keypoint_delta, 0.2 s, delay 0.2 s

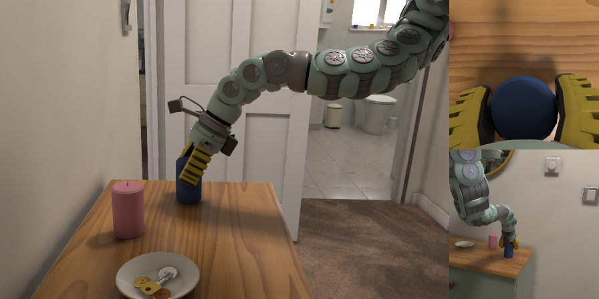R -67 278 725, -49 87 -10, -18 1 98, 55. Camera 340, 1 30 95, 100 -3 0

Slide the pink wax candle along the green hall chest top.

R501494499506499469495499532
